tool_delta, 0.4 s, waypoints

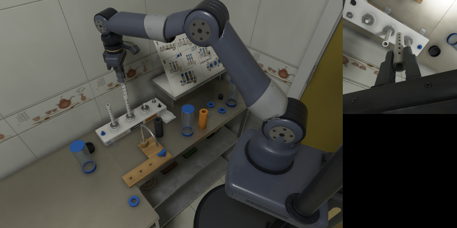R -215 509 717, 0 100 1, -7 1 -100, 16. Base. Camera 1614, -2 71 71, 100 3 0

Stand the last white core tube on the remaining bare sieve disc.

R516412520500500535490 B499500500
